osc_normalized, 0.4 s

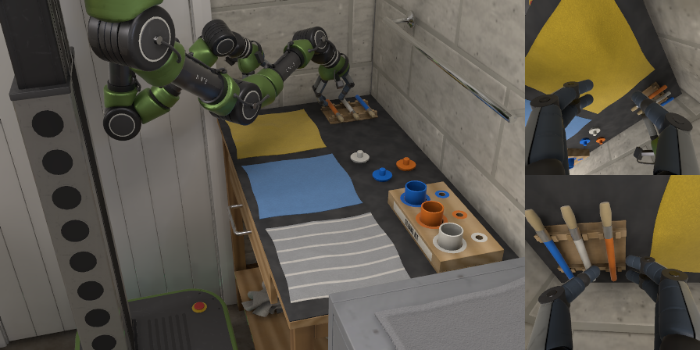R 635 265 865, 8 29 -95, -100 1 -9, 36, tips 0 -26 145, 12 27 146, -12 26 146. L 428 253 919, 34 0 -94, 72 64 26, 54, tips 0 36 146, 12 -35 146, -12 -35 146. Base. Camera 90 -1339 1649, 17 83 -53, 97 -22 -5

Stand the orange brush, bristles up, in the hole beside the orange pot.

[0.018, 0.015, -0.120, 0.000, 0.000, 0.000, 0.57, 0.000, 0.031, -0.004, 0.000, -0.023, -0.001, 0.000, -0.027, -0.001, 0.000, 0.000, 0.000, 0.000, 0.000, 0.000, 0.15, 0.000, 0.000, 0.000, 0.000, 0.000, 0.000, 0.000, 0.000, 0.000, 0.000, 0.000, 0.000]
